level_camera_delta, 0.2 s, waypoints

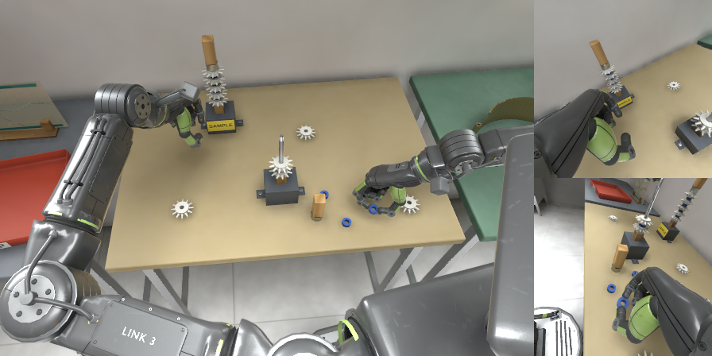R 219 724 414, -15 94 -30, -89 0 46, 6, tips 18 31 106, 18 61 108, 7 43 69, -10 40 61, -21 40 54. L -148 582 526, 34 94 0, -1 0 -100, 18, tips 17 -24 107, 17 -70 108, 6 -43 74, -10 -40 66, -21 -39 59. Base. Camera 767, -2 82 57, 100 2 0

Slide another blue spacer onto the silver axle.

R447431535498498500497t500501499i501496498m500501497r500501498l500500498 L500501500499500500501t500500500i500500500m500500500r500500500l501500500 B500500500
